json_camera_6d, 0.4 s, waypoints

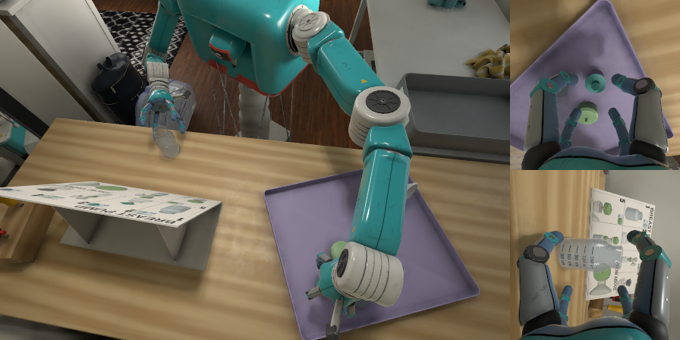R -291 -137 766, 21 93 -29, -69 -6 -72, 113, tips 0 -63 123, 64 0 123, 0 64 123, -64 0 123. L 165 250 521, 3 50 87, -93 33 -16, 66, tips 0 40 124, 40 0 124, 0 -40 123, -40 0 124. Base. Camera 663, -3 -49 -87
{"right": {"position": [-0.291, -0.137, 0.766], "rotation": [0.688, -0.351, -0.635, -0.694, -0.063, -0.717], "gripper": 0.113, "thumb": [0.000, -0.063, 0.123], "index": [0.064, 0.000, 0.123], "middle": [0.000, 0.064, 0.123], "ring": [-0.064, 0.000, 0.123]}, "left": {"position": [0.165, 0.250, 0.521], "rotation": [0.368, 0.802, -0.471, -0.930, 0.333, -0.158], "gripper": 0.066, "thumb": [0.000, 0.040, 0.124], "index": [0.040, 0.000, 0.124], "middle": [0.000, -0.040, 0.123], "ring": [-0.040, 0.000, 0.124]}, "base": [0.000, 0.000, 0.000]}

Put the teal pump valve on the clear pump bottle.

{"right": {"position": [-0.283, -0.095, 0.761], "rotation": [0.681, -0.395, -0.616, -0.701, -0.108, -0.705], "gripper": 0.103, "thumb": [0.000, -0.059, 0.123], "index": [0.056, 0.000, 0.123], "middle": [0.000, 0.056, 0.123], "ring": [-0.056, 0.000, 0.123]}, "left": {"position": [0.165, 0.266, 0.549], "rotation": [0.369, 0.801, -0.471, -0.929, 0.333, -0.160], "gripper": 0.030, "thumb": [0.000, 0.020, 0.124], "index": [0.021, 0.000, 0.124], "middle": [0.000, -0.021, 0.124], "ring": [-0.021, 0.000, 0.124]}, "base": [0.000, 0.000, 0.000]}
